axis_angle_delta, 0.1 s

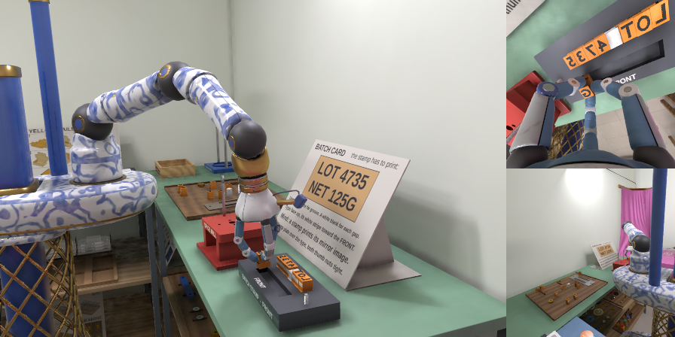R 388 -518 73, 12 5 -99, -84 -52 -13, 14, tips 0 -17 147, 7 5 142, -17 9 147. Base. Camera 99 -1331 422, 31 93 -18, 95 -32 -3

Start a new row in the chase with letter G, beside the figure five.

position: 0.0 0.1 -0.7; rotation: -0.59 -0.55 -0.59 0.1; gripper: 0.0; thumb: 0.0 0.8 -0.3; index: 0.0 -0.1 0.0; middle: 1.0 -1.0 -0.6
base: 0.0 0.0 0.0
